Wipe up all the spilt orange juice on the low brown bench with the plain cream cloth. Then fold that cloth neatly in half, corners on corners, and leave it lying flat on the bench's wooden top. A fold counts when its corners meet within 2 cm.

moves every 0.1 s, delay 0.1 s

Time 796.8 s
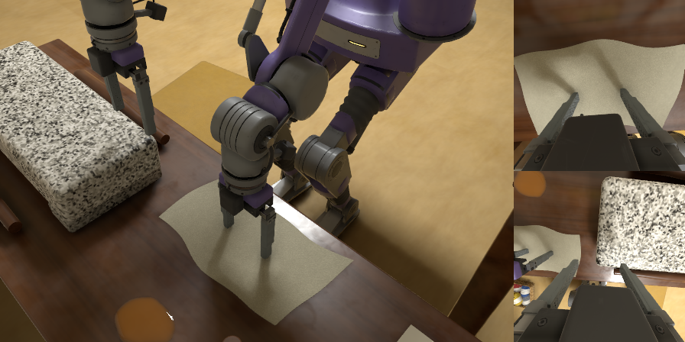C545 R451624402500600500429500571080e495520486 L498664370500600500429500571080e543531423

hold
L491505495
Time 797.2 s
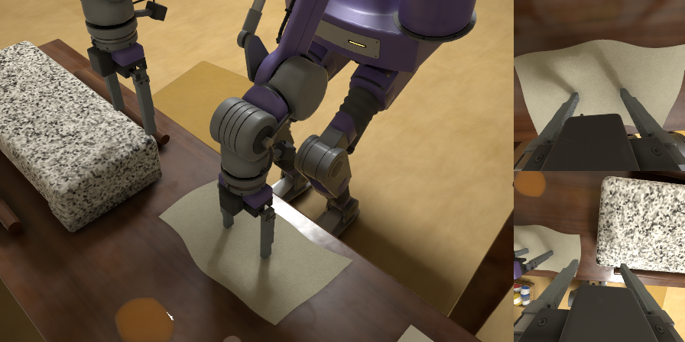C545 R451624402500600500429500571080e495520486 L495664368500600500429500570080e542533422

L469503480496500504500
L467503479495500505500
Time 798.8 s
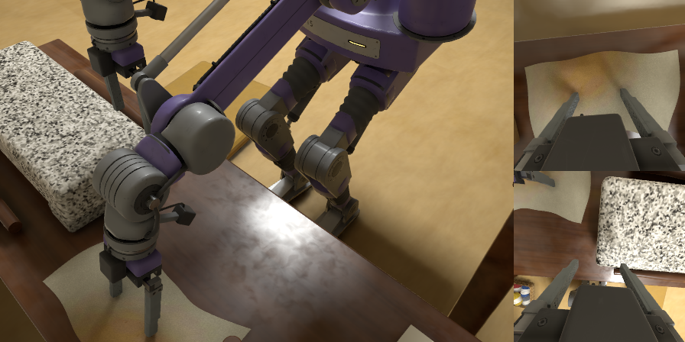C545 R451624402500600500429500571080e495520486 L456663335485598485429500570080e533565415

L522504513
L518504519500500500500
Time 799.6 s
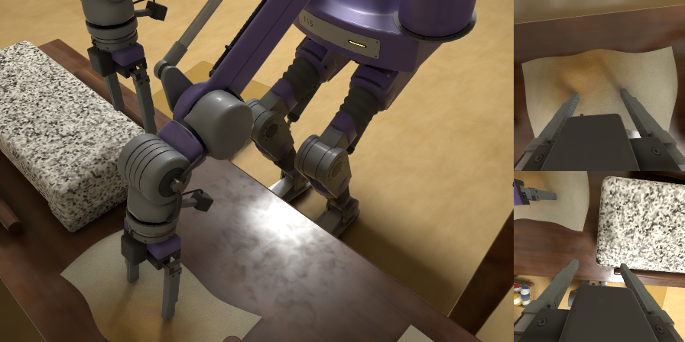C545 R451624402500600500429500571080e495520486 L458663340485598484429500570080e532560417

L492504480
L506504489
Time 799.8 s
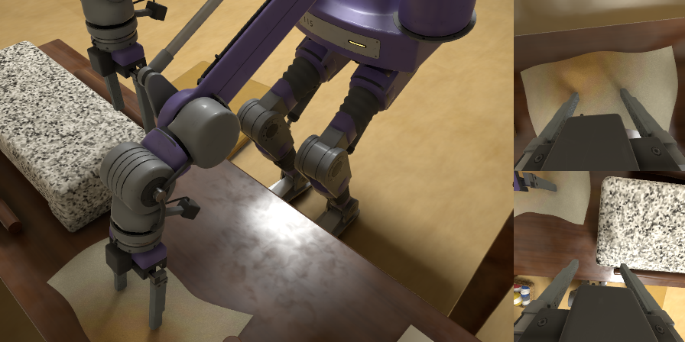C545 R451624402500600500429500571080e495520486 L455663336485598485429500570080e532567415

L518504501
L526504512
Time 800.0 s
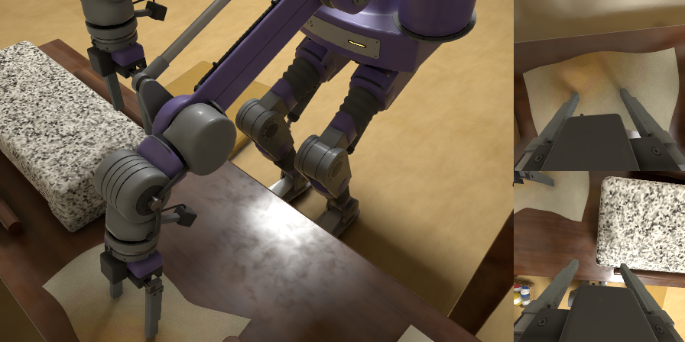C545 R451624402500600500429500571080e495520486 L457663335484597484429500571080e533562415

L529504521
L529504526501500499500
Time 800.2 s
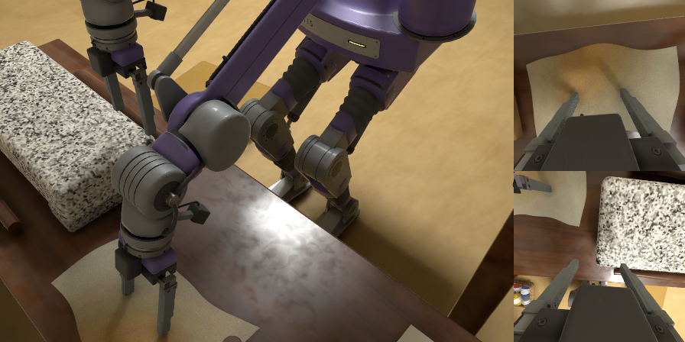C545 R451624402500600500429500571080e495520486 L462663338484597483429500571080e535553417

L528504528503500498500
L529504528504500496500
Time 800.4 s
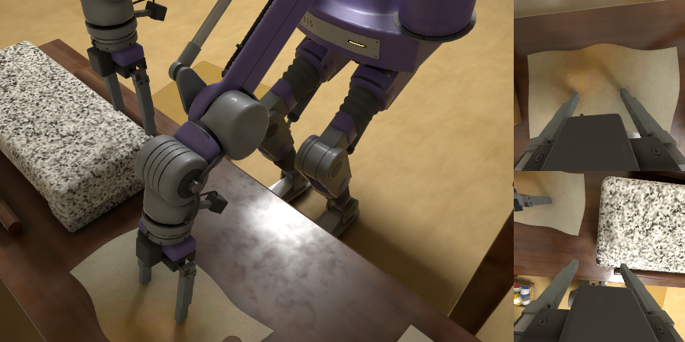C545 R451624402500600500429500571080e495520486 L468663344484597484429500571080e537547418

L530504528506500494500
L530504529507500493500
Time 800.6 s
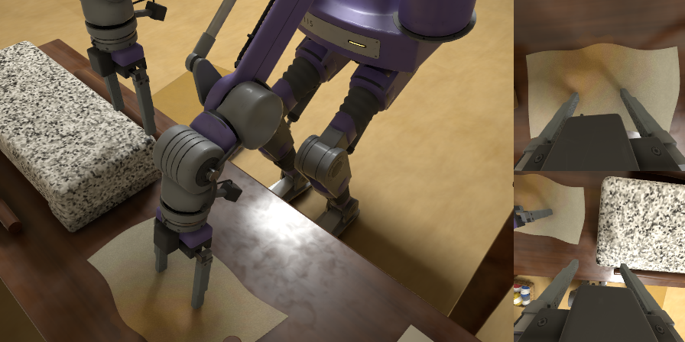C545 R451624402500600500429500571080e495520486 L474663349486598486429500571080e538542420

L531504529508500493500
L531504529508500493500
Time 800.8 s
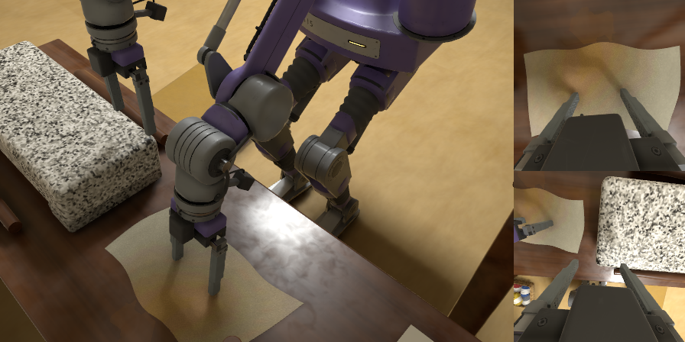C545 R451624402500600500429500571080e495520486 L481663357492599492429500571080e539539421

L532504529507500493500
L532504530505500494500
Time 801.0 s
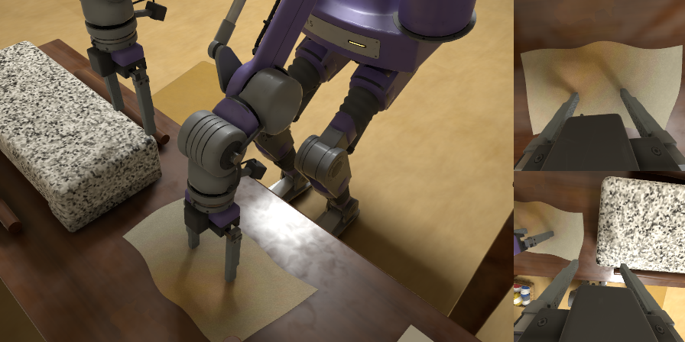C545 R451624402500600500429500571080e495520486 L486664361496600496429500571080e540536422

L532504530504500496500
L532503529
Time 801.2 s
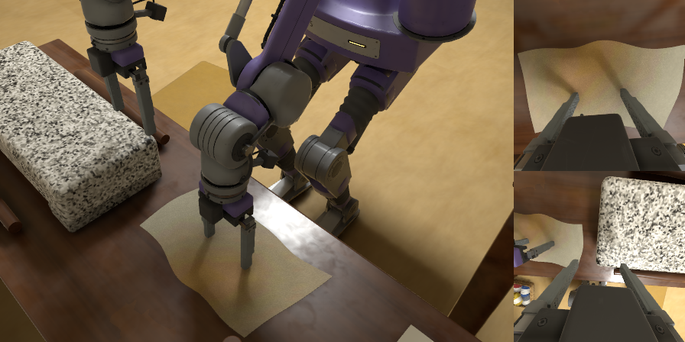C545 R451624402500600500429500571080e495520486 L493664368499600498429500571080e542532423

L531503528
L526503524
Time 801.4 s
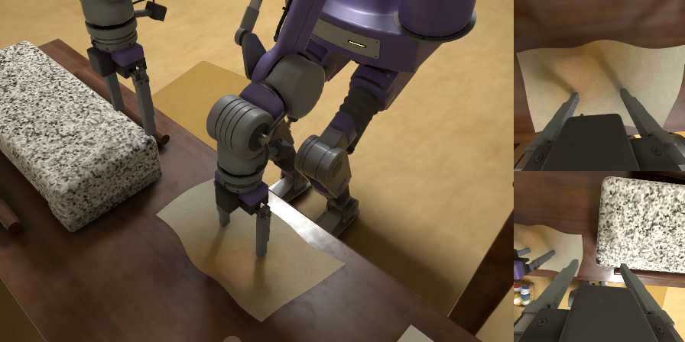C545 R451624402500600500429500571080e495520486 L499664373499600499430500571080e544529425

L520503519
L512503511
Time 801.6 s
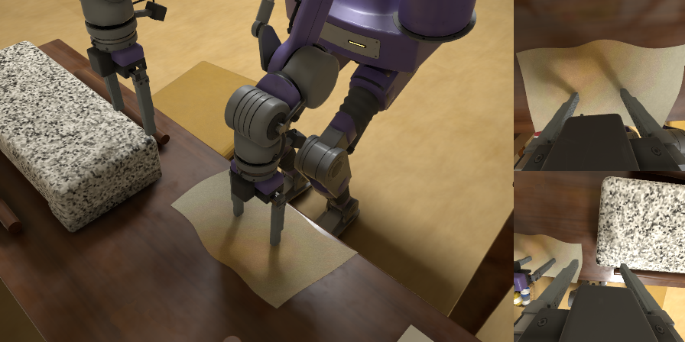C545 R451624402500600500429500571080e495520486 L504664379499600499430500571080e545526426

hold
hold
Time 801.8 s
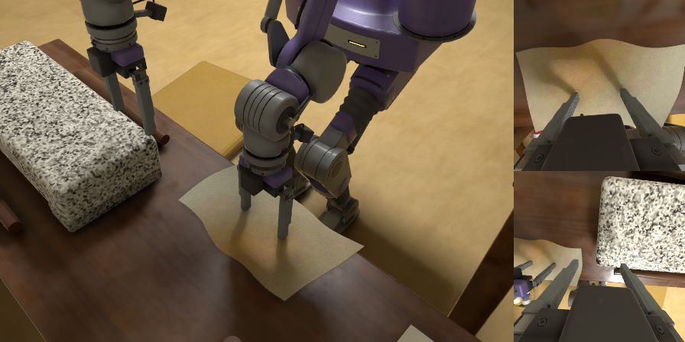C545 R451624402500600500429500571080e495520486 L505664380500600499430500571080e545526426

hold
hold
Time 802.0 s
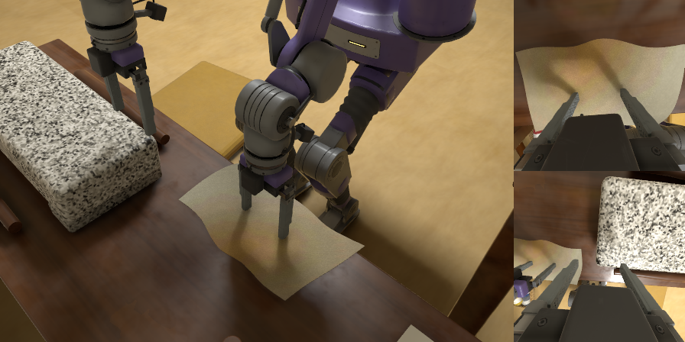C545 R451624402500600500429500571080e495520486 L505664380500600500430500571080e545526426

L501494502
L500484505
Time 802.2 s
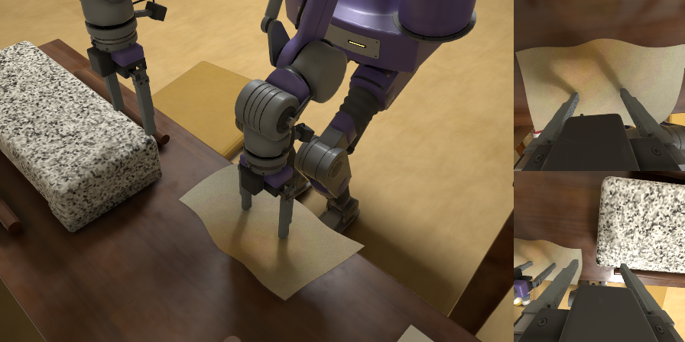C545 R451624402500600500429500571080e495520486 L505664380500600500430500571080e546525427

L496474516499500499500
L492472527497500497500
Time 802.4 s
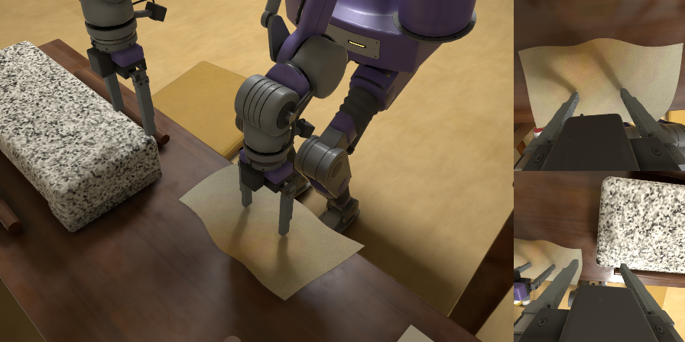C545 R451624402500600500429500571080e495520486 L505659381500600500429500571080e547521430

L492481532493500493500
L493493530490500489497
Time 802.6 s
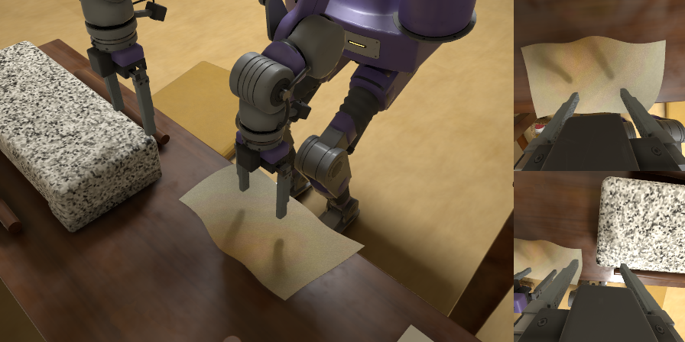C545 R451624402500600500429500571080e495520486 L503653388503600497430505571080e547517436

L494501526488500488500
L495504524487500487495
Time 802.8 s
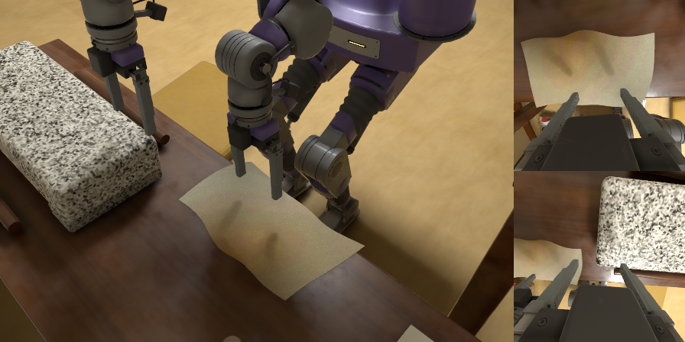C545 R451624402500600500429500571080e495520486 L502653394512599488431517570078e544517439

L496505523487500487500
L496505523488500487500
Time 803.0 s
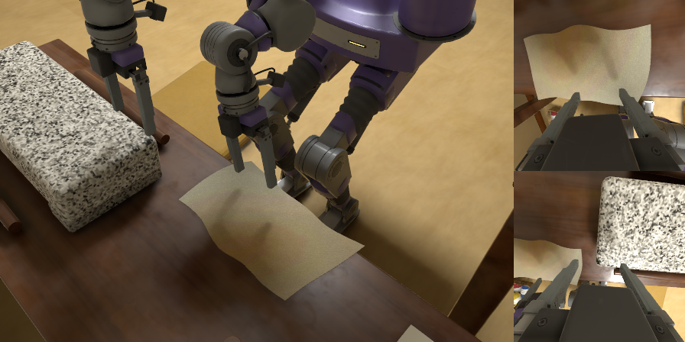C545 R451624402500600500429500571080e495520486 L501654400523594476433533567075e539519442

L496504523488500488500
L496504523488500488500
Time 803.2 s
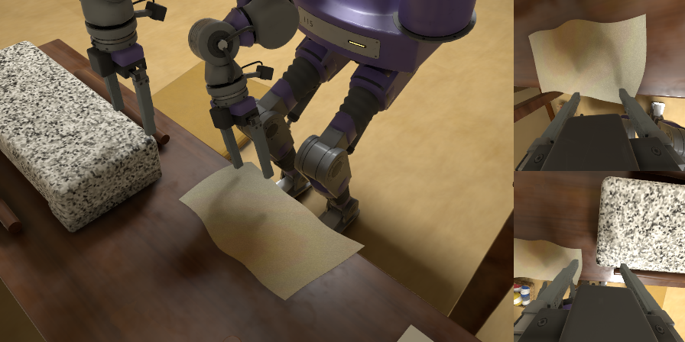C545 R451624402500600500429500571080e495520486 L500655404530591470436542564075e534522445

L495503522488500488500
L495503521489499489497
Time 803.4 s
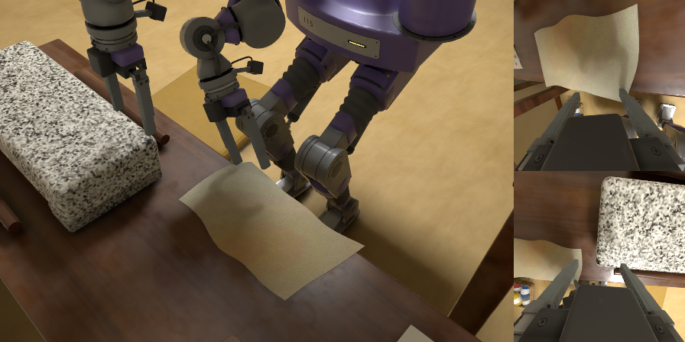C545 R451624402500600500429500571080e495520486 L499655409537585462440553560075e529526448

L497502517491499491500
L498502512494500494500
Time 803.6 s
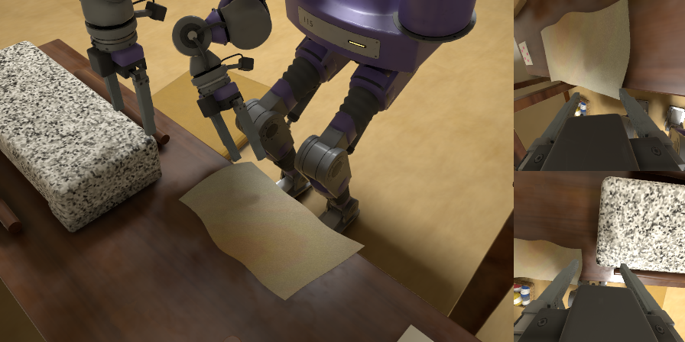C545 R451624402500600500429500571080e495520486 L498656413544578456444562555074e524530451

L499501506497500496500
hold
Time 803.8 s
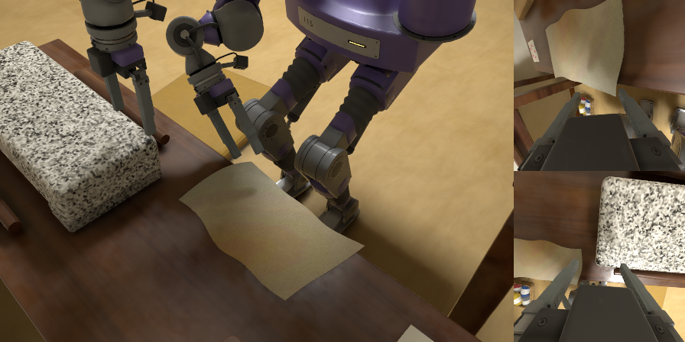C545 R451624402500600500429500571080e495520486 L498656416547574452447567552072e523532452

hold
hold
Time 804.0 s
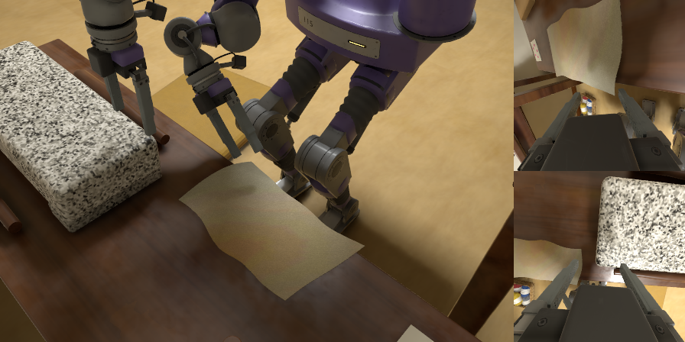C545 R451624402500600500429500571080e495520486 L498656416548574452448567552072e522532452

hold
hold
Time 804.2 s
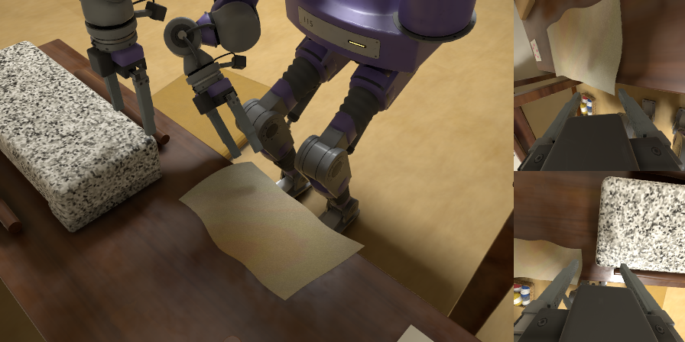C545 R451624402500600500429500571080e495520486 L498656416548574453448567552072e522532452

L504509496
L507518492
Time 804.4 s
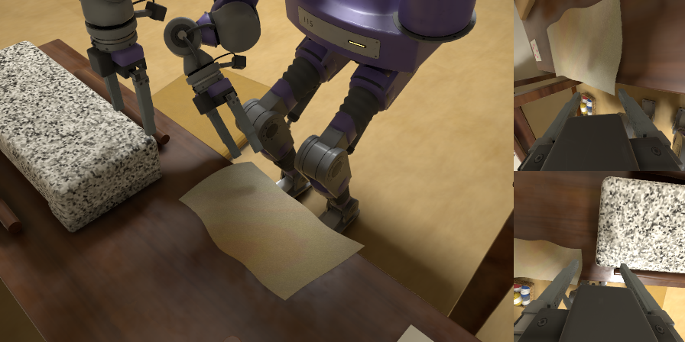C545 R451624402500600500429500571080e495520486 L498657416548574453448567552072e522533452

L508520491
L507517493
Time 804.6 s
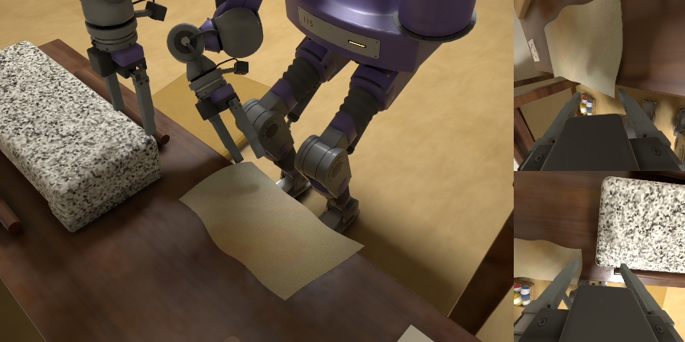C545 R451624402500600500429500571080e495520486 L500661413548574453447567552072e521537450

L505511496
hold
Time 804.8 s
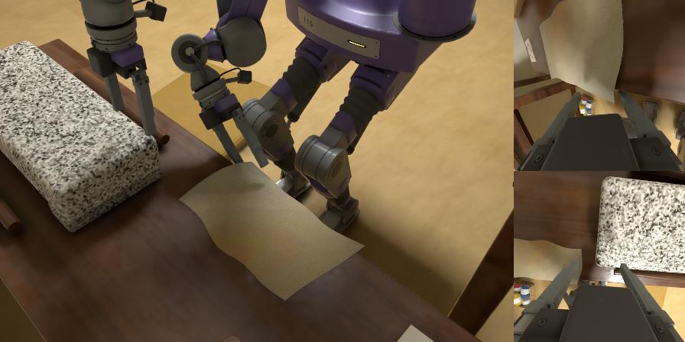C545 R451624402500600500429500571080e495520486 L501664412548574453448567552072e520539449

hold
L500500500501500500460
